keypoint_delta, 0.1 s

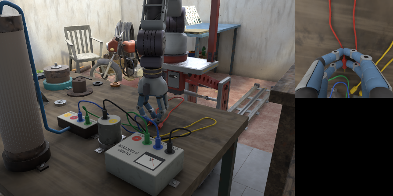R 16 380 762, 2 100 3, 89 -1 -46, 0, tips 19 -5 145, 18 4 146, -18 12 145, -18 -10 145. Camera 395, 0 38 93, 100 1 0

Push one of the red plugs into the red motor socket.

R500502500500500501500500501t500530478i500457464m500457468r500543467
